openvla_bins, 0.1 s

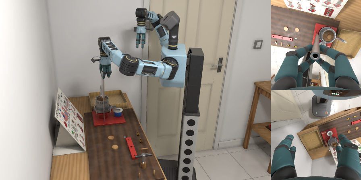R 41 -333 1861, -1 92 40, -13 40 -91, 112, tips 19 -66 131, 19 66 131, -19 66 131, -19 -66 131. L -195 -95 1676, -1 92 40, -40 -37 83, 12, tips 19 14 130, 19 -13 131, -19 -7 130, -19 5 130. Base. Camera 967, 1 -92 -40

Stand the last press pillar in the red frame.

128 128 128 128 128 128 255 128 128 128 128 128 128 128 128 128 128 128 128 127 137 133 128 128 128 0 128 128 128 128 128 128 128 128 128 128 128 128 128 128 128
